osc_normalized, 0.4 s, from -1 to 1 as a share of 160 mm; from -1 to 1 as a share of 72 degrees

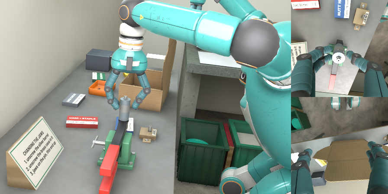R 364 -76 279, 0 0 -100, 0 100 0, 126, tips 0 -75 146, 12 74 147, -12 74 147. L 472 407 140, 0 -1 -100, -97 -26 0, 32, tips 0 25 145, 12 -24 146, -12 -24 147. Base. Camera 261 1222 480, 18 -92 -35, -97 -23 10

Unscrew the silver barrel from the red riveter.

[0.000, 0.000, 0.000, 0.000, 0.000, 0.000, -1.00, 0.000, 0.000, 0.000, 0.000, 0.000, 0.000, 0.000, 0.000, 0.000, 0.003, 0.011, 0.000, 0.006, -0.001, -0.613, 0.49, 0.000, 0.000, 0.000, 0.000, 0.000, 0.000, 0.000, 0.000, 0.000, 0.000, 0.000, 0.000]
